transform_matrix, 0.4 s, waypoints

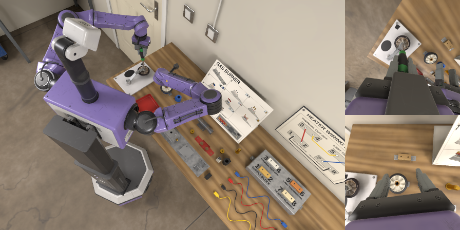R 494 -200 120, 56 -12 -82, -20 -98 0, 70. L 541 26 209, -1 -1 -100, 6 -100 1, 25. Base. Camera -275 -451 1250, 44 13 -89, 40 -92 7
right matrix: 0.802 -0.200 0.563 0.494 -0.162 -0.980 -0.117 -0.200 0.575 0.003 -0.818 0.120; gripper: 0.070
left matrix: 0.998 0.060 -0.006 0.541 0.060 -0.998 -0.009 0.026 -0.007 0.009 -1.000 0.209; gripper: 0.025
base: 0.000 0.000 0.000

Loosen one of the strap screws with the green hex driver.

right matrix: 0.802 -0.200 0.563 0.494 -0.162 -0.980 -0.117 -0.199 0.575 0.003 -0.818 0.120
left matrix: 0.998 0.060 0.002 0.540 0.060 -0.998 -0.004 0.028 0.002 0.005 -1.000 0.209; gripper: 0.009
